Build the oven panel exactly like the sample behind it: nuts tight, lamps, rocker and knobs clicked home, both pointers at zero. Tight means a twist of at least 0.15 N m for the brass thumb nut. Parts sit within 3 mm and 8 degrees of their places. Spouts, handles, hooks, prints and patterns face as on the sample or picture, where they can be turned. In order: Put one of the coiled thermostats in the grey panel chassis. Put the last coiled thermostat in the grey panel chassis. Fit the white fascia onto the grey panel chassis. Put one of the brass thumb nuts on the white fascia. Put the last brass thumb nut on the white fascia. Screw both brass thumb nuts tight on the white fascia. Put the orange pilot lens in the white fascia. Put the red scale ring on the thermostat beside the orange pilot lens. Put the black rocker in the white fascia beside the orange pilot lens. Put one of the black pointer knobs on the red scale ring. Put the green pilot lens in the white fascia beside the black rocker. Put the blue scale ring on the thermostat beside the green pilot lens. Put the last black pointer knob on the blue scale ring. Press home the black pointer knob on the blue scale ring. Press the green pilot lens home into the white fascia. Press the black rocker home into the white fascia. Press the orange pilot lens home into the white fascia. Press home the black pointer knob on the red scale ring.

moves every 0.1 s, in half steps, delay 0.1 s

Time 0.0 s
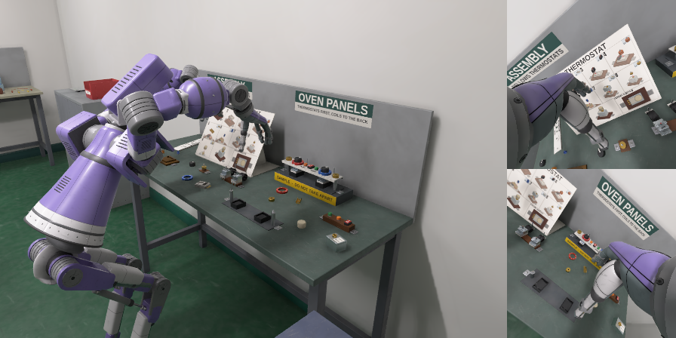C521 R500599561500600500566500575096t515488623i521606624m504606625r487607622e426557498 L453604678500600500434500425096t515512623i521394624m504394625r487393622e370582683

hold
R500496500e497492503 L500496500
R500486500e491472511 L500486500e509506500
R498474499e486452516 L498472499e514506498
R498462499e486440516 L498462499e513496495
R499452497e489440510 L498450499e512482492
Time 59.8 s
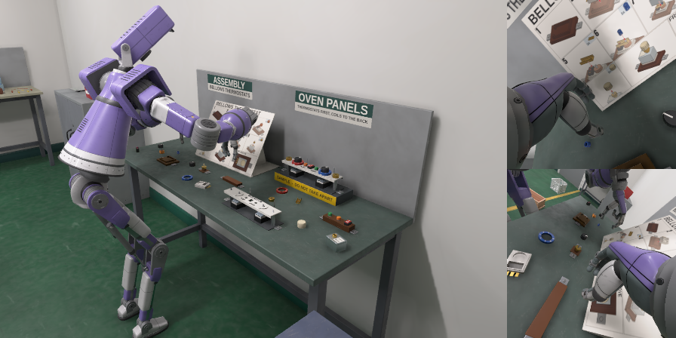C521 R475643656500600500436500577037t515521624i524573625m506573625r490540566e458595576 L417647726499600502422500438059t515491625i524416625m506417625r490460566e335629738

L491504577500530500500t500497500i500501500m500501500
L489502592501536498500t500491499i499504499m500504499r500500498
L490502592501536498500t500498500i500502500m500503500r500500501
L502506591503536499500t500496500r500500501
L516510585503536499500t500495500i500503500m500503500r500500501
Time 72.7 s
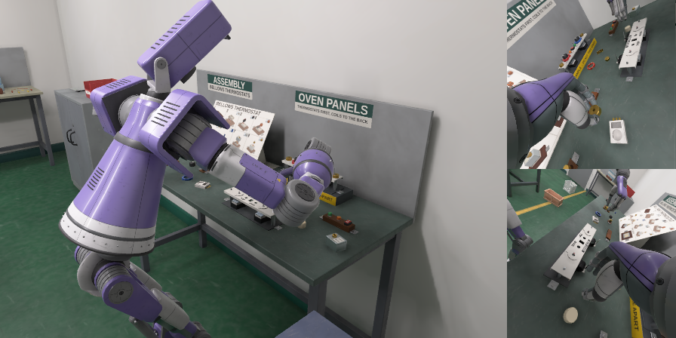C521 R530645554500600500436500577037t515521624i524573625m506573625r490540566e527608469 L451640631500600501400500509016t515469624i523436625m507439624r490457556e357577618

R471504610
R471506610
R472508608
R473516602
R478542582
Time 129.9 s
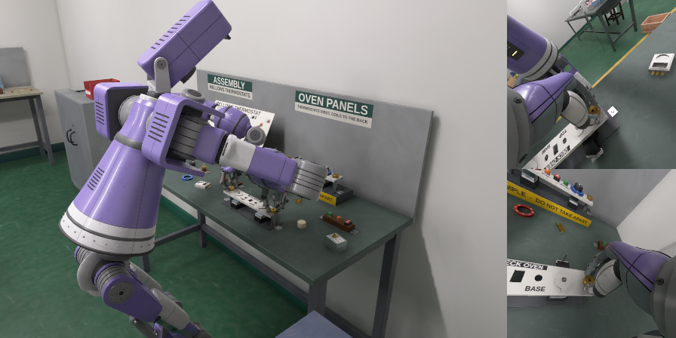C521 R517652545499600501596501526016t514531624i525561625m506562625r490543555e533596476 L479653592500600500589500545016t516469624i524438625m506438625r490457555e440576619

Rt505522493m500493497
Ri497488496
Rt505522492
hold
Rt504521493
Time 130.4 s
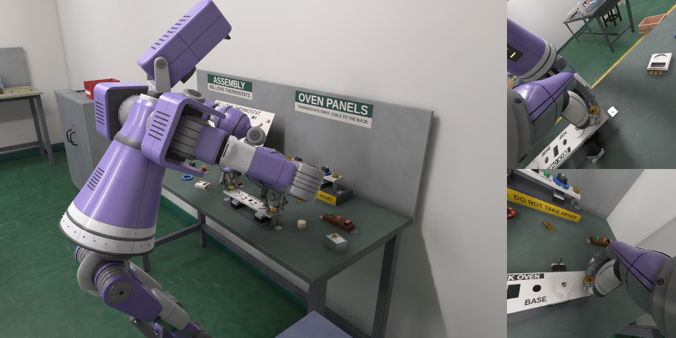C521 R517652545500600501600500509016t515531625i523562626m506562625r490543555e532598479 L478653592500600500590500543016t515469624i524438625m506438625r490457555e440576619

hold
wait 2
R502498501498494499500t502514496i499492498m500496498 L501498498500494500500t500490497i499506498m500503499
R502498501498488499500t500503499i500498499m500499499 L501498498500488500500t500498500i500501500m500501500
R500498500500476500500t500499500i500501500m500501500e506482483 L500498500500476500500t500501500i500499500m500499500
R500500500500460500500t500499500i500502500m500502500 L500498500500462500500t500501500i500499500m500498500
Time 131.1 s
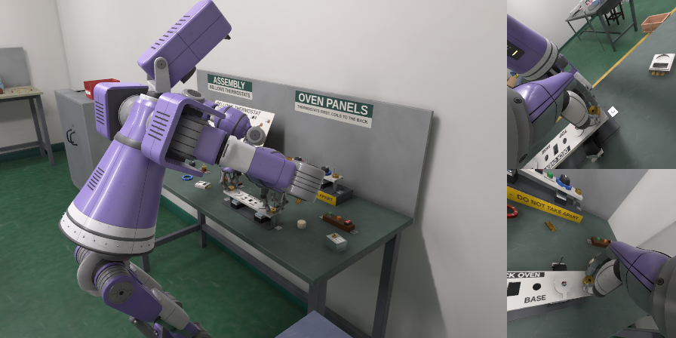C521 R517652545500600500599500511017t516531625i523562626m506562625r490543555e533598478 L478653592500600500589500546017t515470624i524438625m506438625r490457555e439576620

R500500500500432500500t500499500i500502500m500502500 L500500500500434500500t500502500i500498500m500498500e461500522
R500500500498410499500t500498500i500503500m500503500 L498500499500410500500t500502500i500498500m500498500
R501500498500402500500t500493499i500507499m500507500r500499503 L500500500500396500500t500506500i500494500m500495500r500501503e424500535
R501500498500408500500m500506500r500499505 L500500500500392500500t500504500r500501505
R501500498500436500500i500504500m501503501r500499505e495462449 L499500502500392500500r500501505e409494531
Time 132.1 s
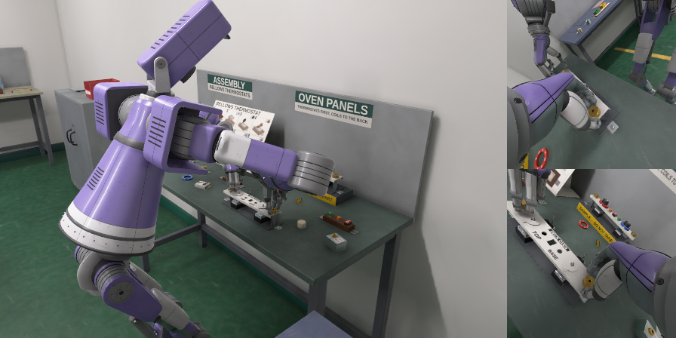C521 R517652545500600500550500587032t516523624i523571626m507570626r490541564e534583456 L478653592499600501454499589031t515476625i524430625m506430625r490459564e406574631

L500498500500436500500
L498500499500438500500e479482502
L499500497500440500500
L499500497498440499500
L502498501500440500500
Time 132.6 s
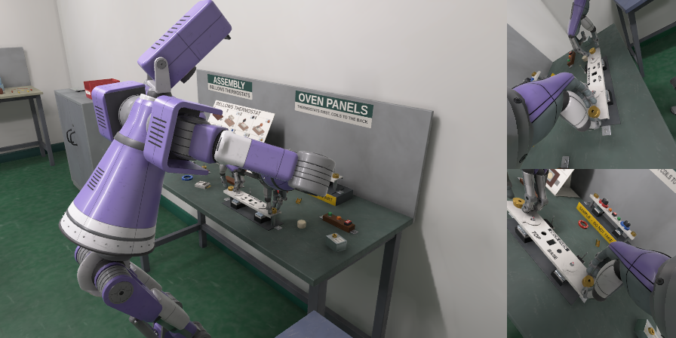C521 R517652545500600500550500586032t516523624i523570626m507570626r490541566e534583456 L478653592499600501412499548032t515476625i524430625m506430625r490460566e398569631

L502500501500430500500
L502500501500414500500
L501500503501400498500e520558490
L504500502501392498500
L504498502501390498500
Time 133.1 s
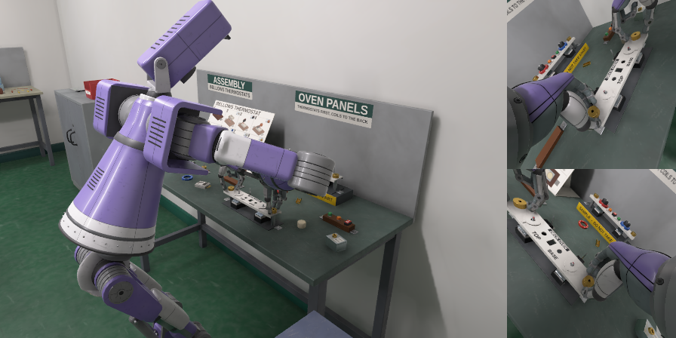C521 R517652545500600500550500586032t516523624i523570626m507570626r490541566e534583456 L478653592499600500402499482032t515476625i524430625m506430625r490460566e395582630

L502500501502392501500e591556476
L500500500502398501500
L501502498502406501500e587548465
L499502497501426503500
L499500497501456503500
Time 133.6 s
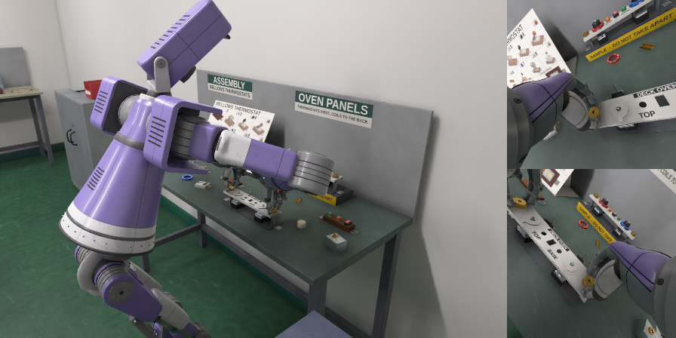C521 R517652545500600500550500586032t516523624i523570626m507570626r490541566e534583456 L479652592501600499455500411032t515476625i524430625m506430625r490460566e415596624

L500500500501482503500
L500502500
hold
hold
hold
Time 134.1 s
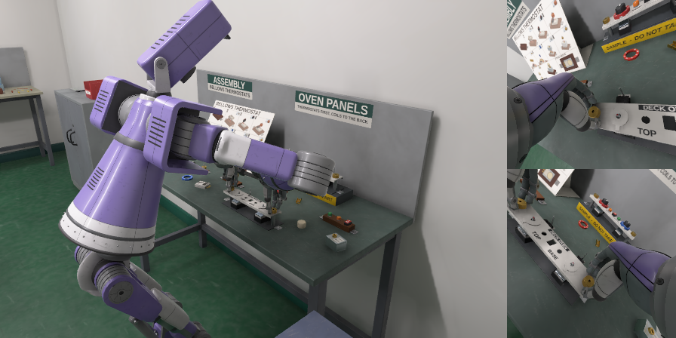C521 R517652545500600500550500586032t516523624i523570626m507570626r490541566e534583456 L478652592500600500474500403032t515476625i524430625m506430625r490460566e420599621

hold
hold
hold
L502502501
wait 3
Rt499502501i500496500m500496500 Lt500496500i500503500m500503500
Rt499508501i500491500m500494500 Lt500494500i500509500m500508500
Rt500511500i500495500m500494499 Li500508500m500510500
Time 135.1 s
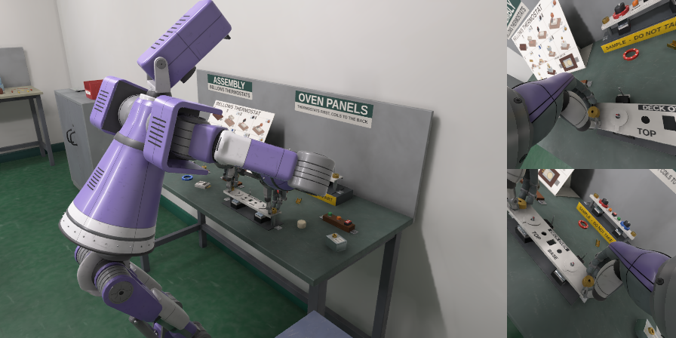C521 R517652545500600500550500586029t515524625i523568626m507568626r490541566e534583456 L479653592500600500474500403028t515475625i524431625m506431625r490460566e420599621

Rt500506500i500494500m500494500 Lt500495500m500505500
Rt500502499i500499499m500498499 Lt500499500m500499500
Rt501512496i499493498m499494498r500500499 Lt501489497i499505499m500504498r500500499
Rt502523491i498489496m499490495r500500497 Lt502478493i498510497m499510496r500500497
Rt503529489i498486495m499488494 Lt502480493i498509497
Rr500500497 L499500502500502500500t501480493i498510496m500510496r500500497
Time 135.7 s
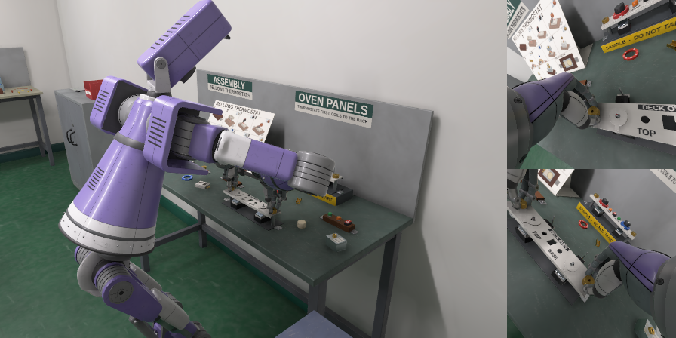C521 R517652545500600500550500586017t515531624i523562625m506563625r490541564e534583456 L479653592500600500474499404016t516470624i524440625m506437625r490460564e420599621

R502500501500508500500i498486495m500487494r500500497 L499500502500508500500m500510496r500500497
R502500501500518500500 L499498502500518500500t501478492i498511496m500512495
R502500501501532498500m500488495r500500497 L499498502500532500500t501475491i498512496m499513495r500500497
R502500501501542498500 L497500501500544500500t501472489i498513495m499513494r500500497
R500500500500550500500r500501497 L497500501500550500500e460468524
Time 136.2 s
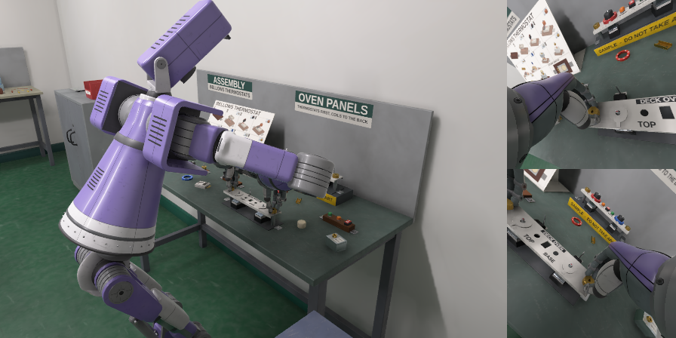C521 R517652545500600500563500578016t515531624i524561625m507562625r490541560e534585458 L479653592500600500459500409015t516470624i523440625m506438625r490460560e417598623

R500500500500552500500e504524548 L499498502500552500500t501473490i498512496r500499498
R500500500500552500500 L499498502500552500500t500474490r500499498
R502500501500552500500t504526490i498487496r500501498 L499498502500554500500t500475490i498511496m501512495
R500502500498554499500 L499500502501554498500t499476491i498510496m501511495r500499499
R500502500498552499500e495526553 L499500502501552498500t499477492m500510496
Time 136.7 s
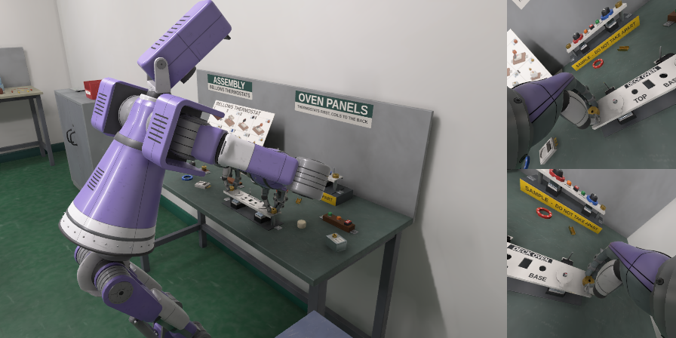C521 R517652545499600501591500542015t514531624i524561625m507562625r490542557e534592469 L479653591499600500423500436015t517470624i524440625m506438625r490459557e407591627

R500502500498546499500t505525491i498488496 L499498502500548500500t498478492i498509497r499499499
R500502500500538500500t505523492i497489496m499488495r500501500 L501498503500542500500r499499499
R500502500500524500500m499489495 L501500503500526500500t498479493m500510496
R500502500500512500500t505522492 L500500504500514500500r500499500
R500502500498504499500i498489496
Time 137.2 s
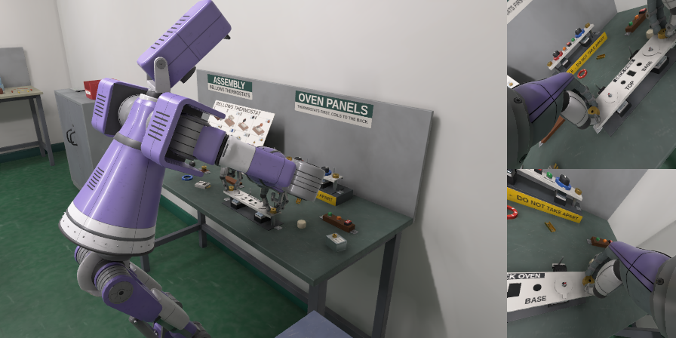C521 R517652545500600501600500510016t514531624i523561625m506562625r490543556e533597479 L478653591500600500406500465016t516470624i523440625m506438625r489457556e398586629

Lt497479493i499509497
hold
hold
R500500500500494500500t503516495i499492497m500492497 L498500504500494500500t498485495i499506498m500507497e502496501
R500500500500488500500t501505499i500498499m500498499 L498498504498486499500t500496499i499502499m500502499e504500500
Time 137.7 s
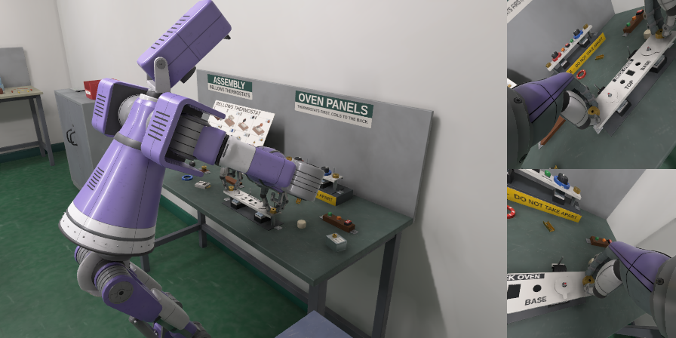C521 R517652545500600500600500509016t514531624i523561625m506562625r490543556e533598480 L478653591500600500406500466016t516470624i524440625m506438625r490457556e398585629

R500500500500476500500t500499500i500501500m500501500 L498500504500474500500t500501500i500499500m500499500
R500500500500460500500t500499500i499501500m500501500 L498500504500460500500t500502500i500499500m500499500
R502500501500434500500t500498500i499502500m500502500e509460438 L499500502500434500500t500502500i500498500m500499500e554532488
R500502500500410500500t499498500i500502500m500502500 L500500500500410500500t500502500i499498500m500498500
R501500498502400501500t499494500i500506500m500506500r500499502 L501498498502400501500t500505500i499493500m500494500r500501502
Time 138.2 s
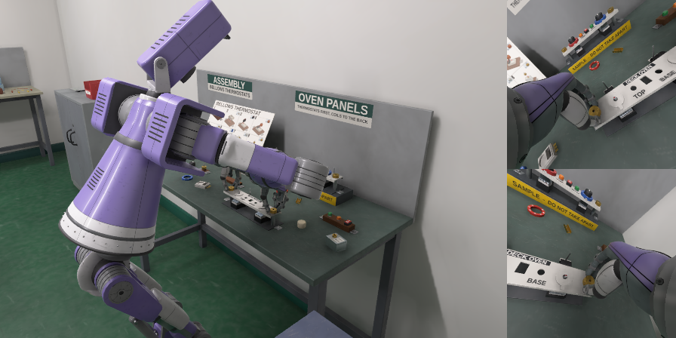C521 R517652545500600499589500546021t515528624i523564625m506565625r490543556e534593472 L478653592500600499426500433021t516473625i525437626m506436625r490457556e403589628

R501500498502408501500t500495500m500505500r500498506e495450421 L499498497502408501500i499493500m500494500r500502506e579550466
R502498501502436501500r500497507 L498500499502436501500t499503500i500495500r500503507
R501498503502468501500t501499500r500498507 L500500500502466501500r500502507
R499498502502488501500
Rr500500503 Lr500500503
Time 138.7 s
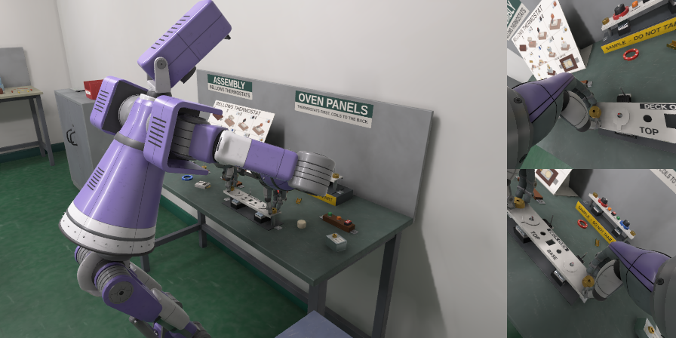C521 R517652545500600500550500586032t515523624i523570625m506570625r490540564e534583457 L478653592500600500474500404032t515477625i524430626m506430625r490460564e419599622

Lt500499500
hold
Rt500503500i500497500m500497500 Lt500496500i500503500m500503500
Rt500509500i500492500m500492500 Lt500494500i500506500m500509500
Rt500503500i500499500m500499500 Lm500505500
Rt501512497i500495498m500495498r500500498 Lt500495500i500506500m500505500
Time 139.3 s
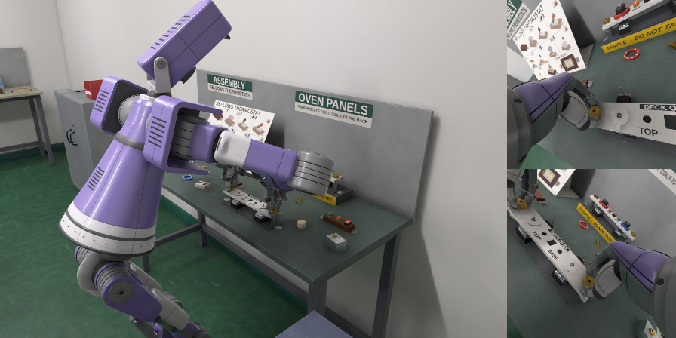C521 R517652545500600500550500587023t515528625i523565626m506565625r490540566e534583456 L478652592500600500474500404023t515473625i524434626m506435626r490460566e419599621

Rt500499500i500496500m500496500r500500501 Lt500498500i500505500m500504500
Rt500499500i500496500m500496500r500500501 Lt500493498i499504499m500504499
Rt500499501i500502501m500501501 Lt502482494i498508497m500508496r500500497
Rt501512497i500499499m500498498r500500499 Lt503473489i498512495m500512494
Rt503523492i499493497m500493496r500500497
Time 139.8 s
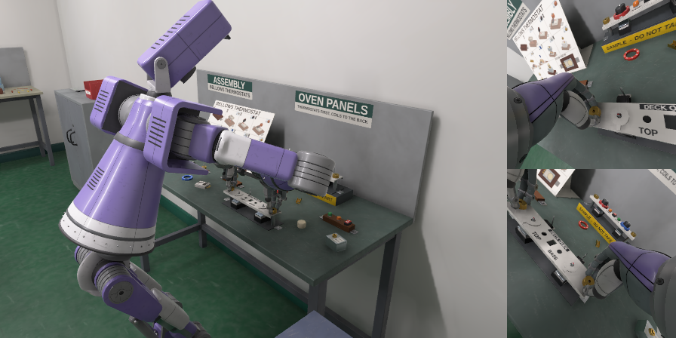C521 R517652545500600500550500587021t515528625i523563625m506563625r490540566e534583456 L478653592500600500474500404016t515470624i523438625m506439625r490460564e419599621

Rt503528489i498489496m500489495 Lt503473489i498514495m499513494r500500497
R502500501500502500500t503525490r500500497 Lt502481494i498510497m499509496
R502500501500508500500t503525490i498488496m499488495r500500497 L502500501500506500500r500500497
R501500503500516500500 L500500500500516500500r500499497
R501500503500530500500m499487495r500500497 L499500502500530500500t502481494i499509497m500508497
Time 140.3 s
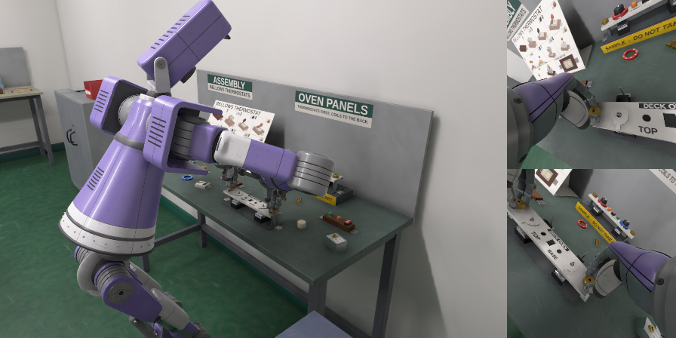C521 R517652545500600500553500585015t515532623i523562625m506563624r490540562e534583456 L478653592500600500471500404016t515469624i524438625m506439625r490460560e419599621

R504502502501542498500r500501497 L499500502500542500500t501482494r500499497
R502502501501550498500 L502500501500550500500e461468522
R502502501500552500500r500501497 L502500501498552499500
R502502501500552500500e504522553 L502500501498552499500t500480494i498510497r500499499
R502504501498554499500t503518494i499492498m500490496r500501498 L500500500500552500500t499481494i498509497
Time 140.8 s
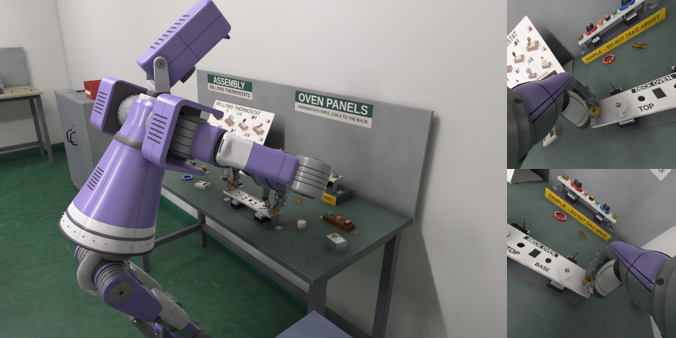C521 R517652545499600501581500559013t514533623i523561624m506562625r490542558e534589464 L478653592500600500437500422016t517469624i524438625m506440625r490458557e411593626

R500506500498554499500t502512497i500496499m500493497r500501500 L500500500500554500500t499480494i498510497r500499499
R501506498498554499500t503513496 L503500499500552500500t499478492i498512496m499509496e457468513
R501506498500548500500 L501500498498546499500t499476491i498513495m499510495
R501508498500542500500t505515495i499496499m499491497 L501500498498540499500
R501508498497528501500t505516494i499495498m499491496 L501500498500528500500t497476491
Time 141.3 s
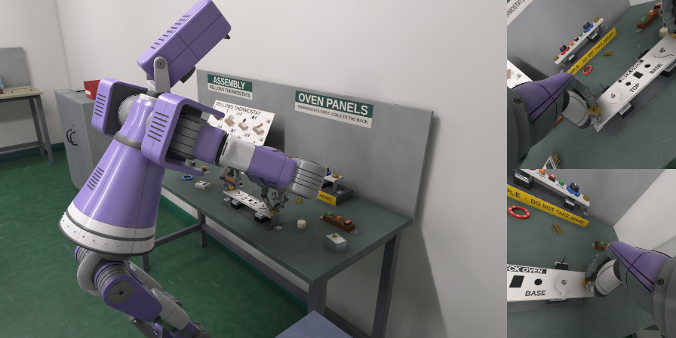C521 R517651545500600501598500519007t512537622i523557624m506561624r490543557e534595476 L478653592500600500410500457015t518469624i524437625m505440625r490457556e400586629

R501508498497516501500t506517494m500490496 L501500498500514500500
Rt506516494m500491496r500500499 Lt496475490i498515495m501510496
Rt506515495i499496499
R499508497500500500500t506514495i499497499m499492497 Lt495475490
Rt505513495
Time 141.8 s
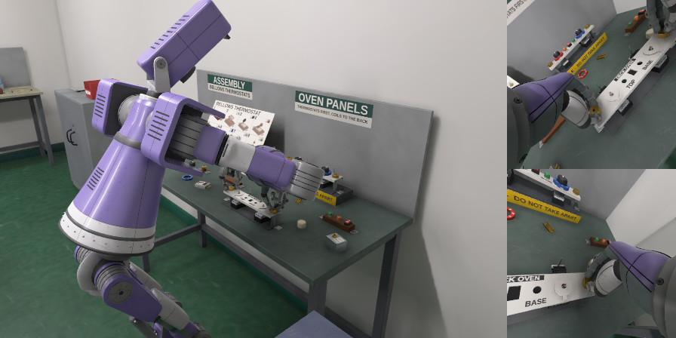C521 R517651545500600500600500509007t511537622i523557623m506561624r490543556e533598480 L478653592500600500406501465015t519469624i524437625m506440625r490457556e397585629

Rt505512496
Ri499498499m500493497 Lt495482494i498511497m500507497
R501508498499494502500t505506498i500501500m500497498r500500502 L503500497499496502500t498494498i499504499m500503499
R502508496499488502500t504495501i500508501m500503500r500499505 L503500497499488502500t500501500i500499500m500499500
R502508496500476500500t504487502i501512502m500508501r500500507 L503500497500476500500t500501500i500499500
R501508498498460499500t503485502i501513502m501509501r500497507e509476467 L501500498500460500500t500501500i500498500m500498500
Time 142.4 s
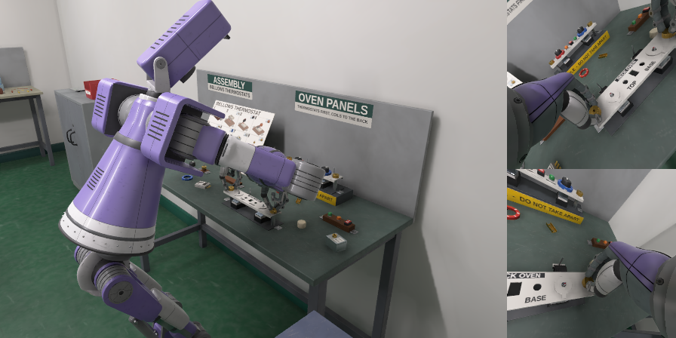C521 R517651545500600501599500513008t512537622i523558623m506562624r490542558e533597478 L478653592500600500408500462017t519470624i524437626m506440625r490457556e398585629

R500508500497432501500t503484502r500499505e509462442 L501500498498432499500t500501500i500497500m500497500e556532488
R498508499499410502500t503483502i500503500m500502500r500499503e505452417 L501500498498408499500t500505500i500494500m500493500r500501502
R495508496499400502500t502483503e499452407 L503500499500400500500t498506500m500491500r500501505
R496508494500408500500t501483503e493456424 L500500500502408501500t497505500i500497500m500494500r500501505
R501500498503436499500t499498501 L499500502502434501500t497502500r500501505
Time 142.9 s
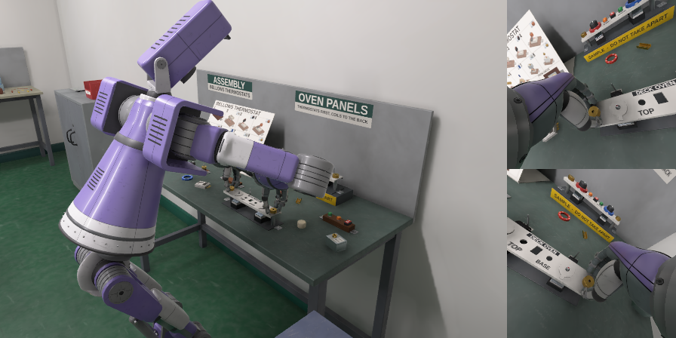C521 R517652545500600499569501573036t516519624i524570625m506570625r490541566e535588463 L478653592500600499452499412031t517476625i524430626m506431625r490458559e412594625

R500498500503466499500t499505500 L499500502502464501500t498500500r500501505
R500500500502486501500t499507499 L499500502502486501500r500501505
Rt499505499 L498500499
R500500500
hold
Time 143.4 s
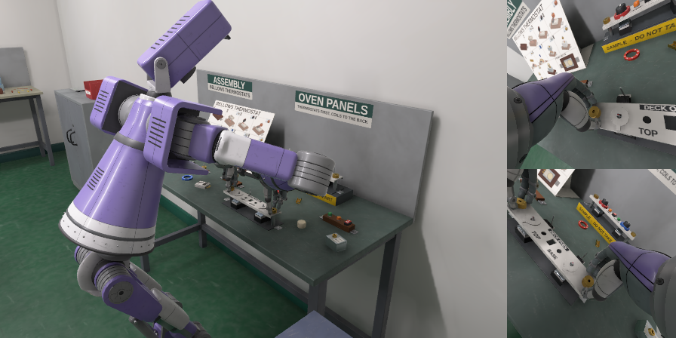C521 R518652545500600500550500587032t515523624i524570625m506570625r490541566e534583456 L478653592500600500474500403032t515477624i524430626m506430625r490460566e419599622

Rt500502500i500498500m500498500 Lt500497500i500504500m501502500
Rt500507500i500492500m500492500 Lt500491500i500506500m501508500
Rt500506500i500494500m500495500 Lt500489500m500510500
Rt500507499i499497499m500497499r500500499 Lt500495500i500506500m500505500
Rt501516495i499494498m500494497r500500497 Lt500499500i500503500m500502500
Rt503525491i498489496m500489495 Lt501489496i499505498m500504497r500500499
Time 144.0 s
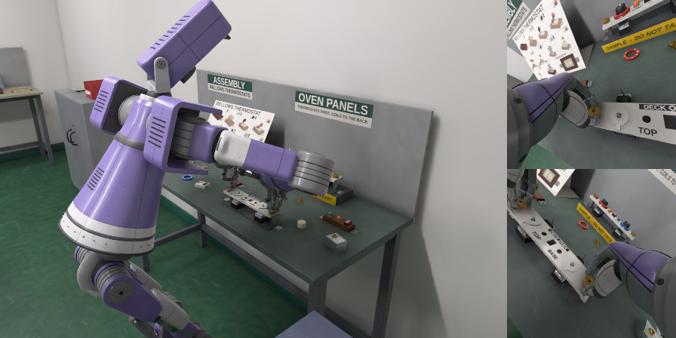C521 R517652545500600501550500587021t515528624i524564625m506564625r490541566e534583456 L478653592500600500474500403019t515471625i524436626m506437626r490460566e420599621

R502500501t503525491r500500497 Lt502479493i498509497m499509496r500500497
Rt503524491i499490497m500490496r500500497 Lt502480493
R502500501500502500500i499490497m499489496 Lt502480493i498509497m499509497r500500497
R502500501500508500500r500500497 L501500503500506500500i498510497r500500497
R501502503500516500500r500501497 L501500503500516500500t503479493
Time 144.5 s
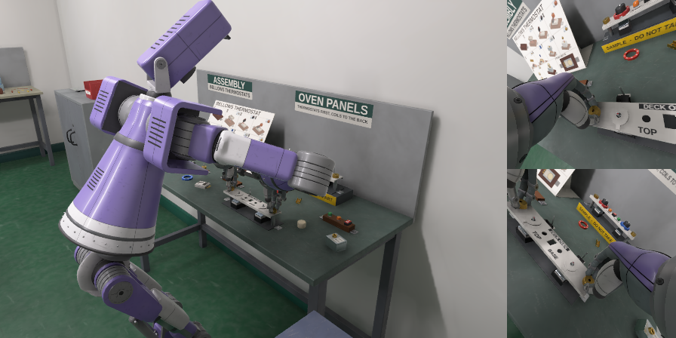C521 R517652545500600500550500586015t515532623i524562624m506562624r490541561e534583456 L478653592500600500474500403016t514469624i524437625m506438625r490460563e420599621

R501502503498530499500t502519493i498492497m500491496 L501500503500530500500t503476491i498512496m500510495r500499497
R502502501498542499500t502514496i499495499m500494498r500501498 L501500503500542500500t503473490i498512496m500511495r500499497
R502504501500550500500t502508498i499498500m500496499r500501499 L501500503500550500500t503472489i498513495
R502504501500554500500t503502500i500501500m500498499r500500501e503526546 L502500501500552500500t501472489r500499497e457466522
R503504499500554500500 L502500501500554500500
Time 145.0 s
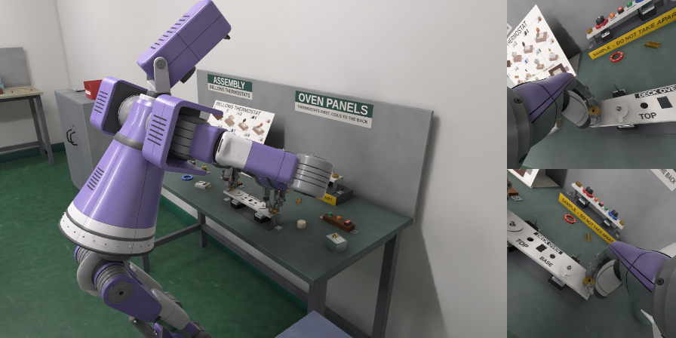C521 R517652545500600500572500570015t512532623i524561624m506563625r490542558e534587462 L478653592500600500448500414015t518469624i523438625m505440624r490459558e413596625

R503504499498554499500t506503500r500499503 L503500499500554500500t497473489i499514495r500499498
R502504501500554500500m500498499r500499503 L503498499498554499500t494473489m501508497r500499499
R501502503500554500500t506505499m500499500e496528556 L503498497498554499500
R500502500500550500500t504507499i499497500m500497500 L503500497498550499500t492474489m501507497
R502502501498542499500t505509498m500496499 L504500495498544499500t491475490e472474507
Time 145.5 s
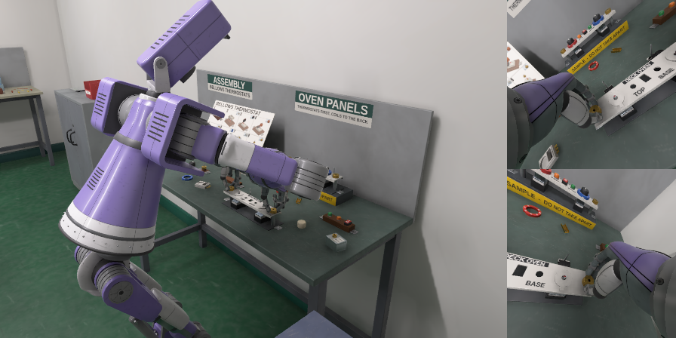C521 R517652545499600500595501530018t514530624i524563624m506563624r490541561e534594474 L478653592500600500416500446014t522468624i524437625m506441624r490457556e401588628

R502502501498528499500t505510498i499496500 L504500495498530499500t489476490i498514495m500505497
R502502501500516500500t506512497i499495499m500494498r500500499 L504498495498518499500
Rt506513497m500493498 Lt487477491i498513496m501504498
Rt506515496i499494498m499492497r500501499 Lt486477491
hold
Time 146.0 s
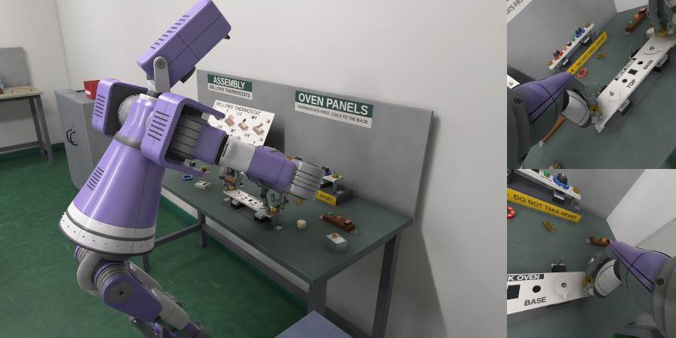C521 R517652545500600500600500509017t513530624i523562625m507563625r490541561e533597479 L478653592500600500406500465014t523468624i525437625m505442624r490457556e397584629

Rt507517495i499493498m499492497r500501499
Rt505513497i499495499m500494498 Lt486477491
R500504500500494500500t502504499i500498499m500498499 Lm501504498
R500504500500486500500t500499500i500501500m500501500r500499501 Lt492479492i498513496m500503499
R500504500500474500500t500499500i500502500m500502500 Lt501484494
R500502500500462500500t501498500i500502500m500502500 Lt512488497m499505498
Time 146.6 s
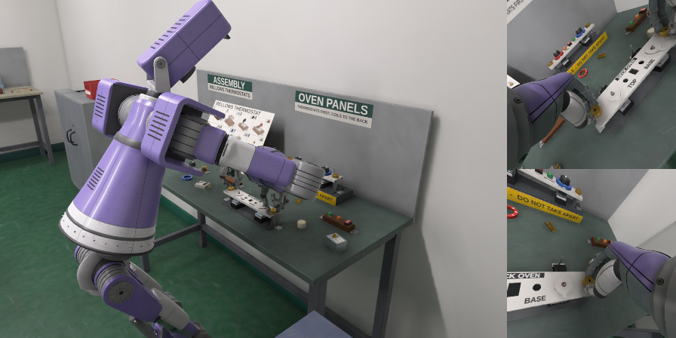C521 R517652545500600500599500511017t513530624i524562625m506562625r490542560e533597478 L478653593500600500406500465008t506463622i524437625m506443624r490457556e397584629

R500502500500434500500t501498500i500503500m500503500e509462442 Lt512495500i498510497
R501500498500410500500t501495500i500505500m500505500r500500501 Lt512497501i498508498m500504499
R501498498500402500500t501496500i500505500m501505500r500500503 L498502490t511498501m500503499
R499498497502410501500t501497500r500499504e495452425 Lt510500502i499507499m500502500
R501498498502438501500t501499500i500502500 Lt510502502i499506498m500501500
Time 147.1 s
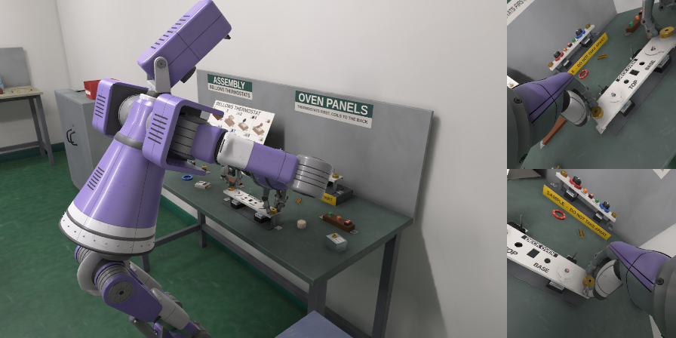C521 R517652545500600499574501568028t513525624i524568625m506568625r490541562e534588463 L478652593500600501406500466000t506455620i524439626m506444624r490457556e397584629

R503498499502468501500r500500502 Lt510504503i499505499m501500500r500500501
R500500500502488501500r500500502 Lt510506503r500501502
R498500499t501500500 Lt510506503i500504499m500499500r500501503
R499500497500500500500 Lt509507503r500501504
Lr500501504
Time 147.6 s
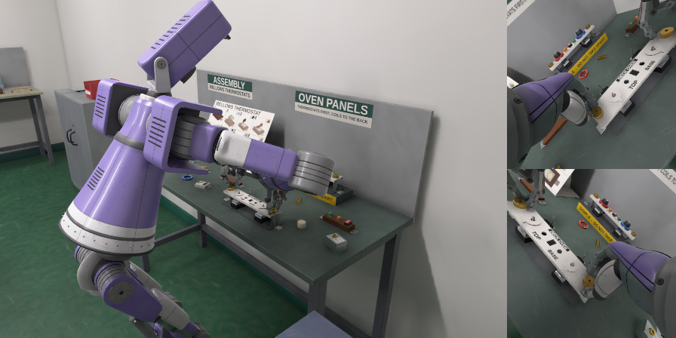C521 R517652545500600500550500586031t514524624i524569625m507570625r490540566e534583456 L479652593500600501406500466000t506456621i524439626m507443624r490458558e397584629

Lt509507503i499503499
Rt500503500i500499500m500498500 Lt509508503r500501503
Rt500508500i500493500m500493500
Rt500503500i500497501m500498501
Rt500508498i499497499m500497499r500500499 Lm500499501r500500501
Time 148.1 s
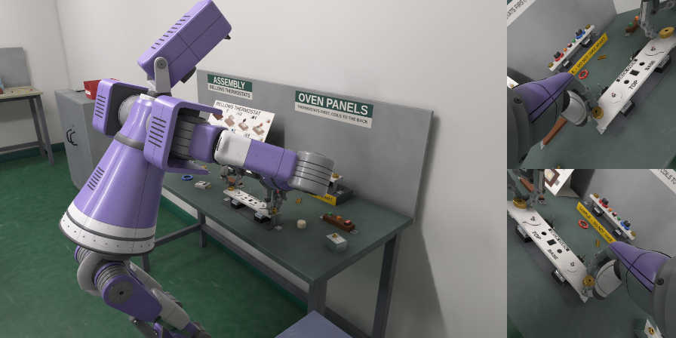C521 R517652545500600500550500586026t515526624i524568625m507567625r490540566e534583456 L479652593500600501406501466002t506457620i524439626m506442624r490459563e397584629

Rt501516495i499494498m499494497r500500497 Lr500500501
Rt503526491i498489496m499489495
Rt503525491i499490497m499490496r500500497 Lt509507504
Rt503525491i499490497m500489496r500500497 Lr500500501
hold
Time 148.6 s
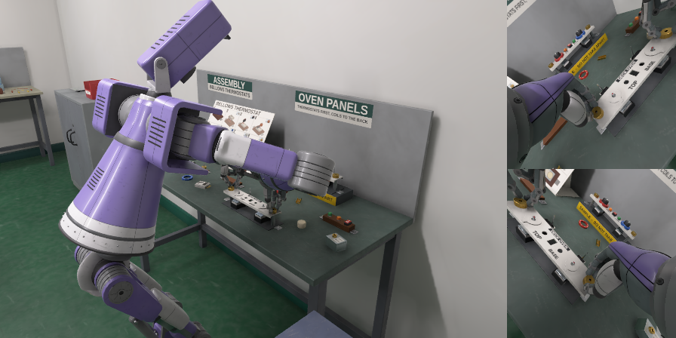C521 R517652545500600500550500586016t515532623i523563624m506563624r490540563e534583456 L479652593500600501406501466003t506458621i524439626m506441625r490459564e397584629

R504500502500508500500r500500497
R502500501500516500500i498490497r500501497
R502500501500530500500t502525490
R502500501501542498500r500501497
R502502501501550498500
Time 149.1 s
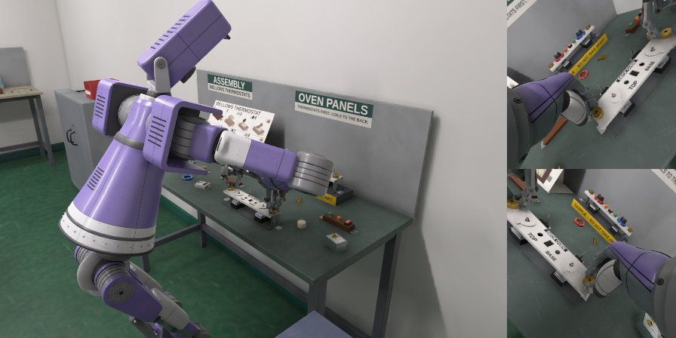C521 R517652545499600500556501583015t515532624i524562624m507563624r490541559e534585458 L479652593500600501406501466002t507458621i524439626m506441625r490459565e397584629

R504502502500552500500e504524548
R504502500500554500500t508522492i499493498r500501499
R504502500498554499500t509516495i499496499m499491497
R503504497498554499500t506511497m499493498r500501501
R501508498500552500500t505509498e494528550
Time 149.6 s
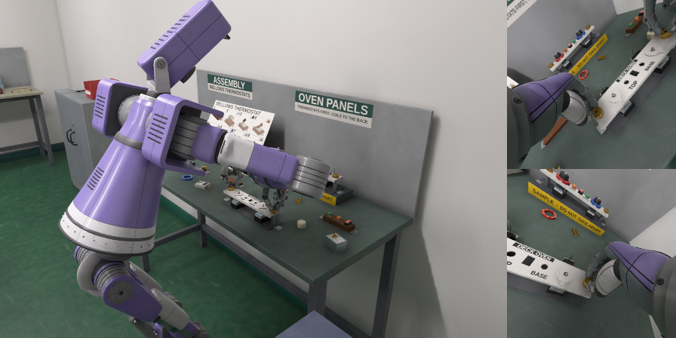C521 R517651545500600500588500547008t511537622i523558623m507562624r490542556e534591469 L479652593500600501406501466002t507458621i524439626m506441625r490459565e397584629

R501508498500550500500t506510497m499494498r500500502e494524546
R502508496498544499500t506511497i500498500m500493498
R500508496497528501500t507512496
R499508497497514501500
R499508497t508514495i499497499m499492497
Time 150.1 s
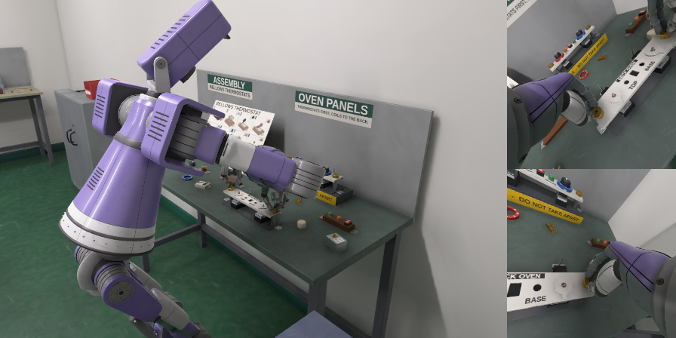C521 R517651545500600501599500512007t509538622i523557623m506561624r490542558e533597479 L479652593500600501406501466002t507458621i524439626m506441625r490459565e397584629

Rt508515495r500500499
R499508497500502500500t508516494i499496498m499491496
Rt508515495i499497499r500501498
Rt508514495m500492497
R499508497499500502500t508513495i499497499
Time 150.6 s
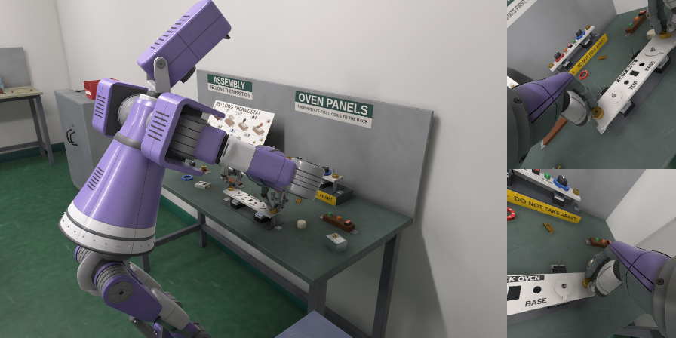C521 R517651545501600500600499509006t509538622i524557623m506562624r490543557e533597480 L479652593500600501406501466002t507458621i524439626m506441625r490459565e397584629

R499508497499496502500t507507498i499501500m500496498r500499502
R499508497499488502500t506495501i500508501m500503500r500499505
R499508497500474500500t506487502i501512502m500508501r500497507
R501508498500460500500t506484502i500513502m500509501r500498507
R501506498499434502500t506482503e508464440
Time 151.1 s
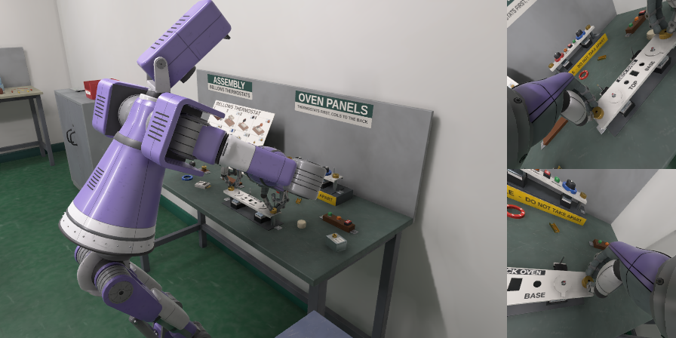C521 R518651545501600500598499521015t511536622i524566625m507566625r490541562e533596477 L479652593500600501406501466003t507458621i524439626m506441625r490459565e397584629

R498508499499410502500t506482503i500503500m500502500r500500503
R495508496499400502500t505482503
R495508496500408500500t503484502i500499500e494454422
R500498500503434499500t499500500
R502498501503466499500t498506500
